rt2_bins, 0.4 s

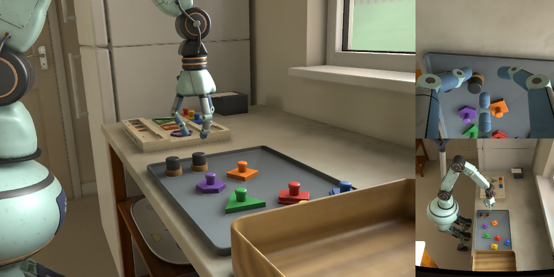R 376 -46 87, 0 0 -100, 90 -44 -1, 44, tips 0 -30 147, 26 15 147, -26 15 146. Base. Camera 43 -945 321, 36 90 -26, 92 -38 -5

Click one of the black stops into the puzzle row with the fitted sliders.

0 116 96 121 128 128 128 176 128 128 128 128 128 128 128 128 128 128 128 128
